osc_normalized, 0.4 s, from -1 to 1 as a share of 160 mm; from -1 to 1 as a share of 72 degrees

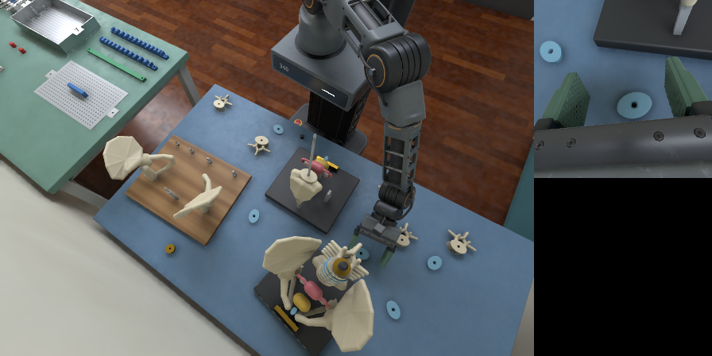R 465 478 67, 85 19 -49, 22 -97 1, 81. Base. Camera 696 382 868, -26 -31 -91, -65 76 -7

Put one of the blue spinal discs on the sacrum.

[-0.033, -0.037, -0.123, 0.006, -0.002, 0.039, -0.35, 0.000, 0.000, 0.000]
